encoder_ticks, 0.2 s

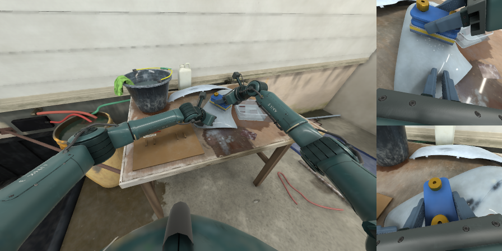R joints 63 32 -44 63 -109 52 -30, 723 -211 106, 68 45 -57, 63 -76 15, 55. L joints 73 4 -82 68 -131 36 27, 621 -150 58, 57 -61 -55, -73 -68 -1, 12. Torso joints 247. Base. Camera 112 -4 435, 77 -4 -64, -5 -100 0
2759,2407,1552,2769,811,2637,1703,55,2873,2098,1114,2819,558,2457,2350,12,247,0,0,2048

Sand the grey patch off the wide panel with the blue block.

2687,2455,1551,2899,773,2594,1774,40,2870,2091,1108,2801,578,2457,2337,12,246,0,0,2048
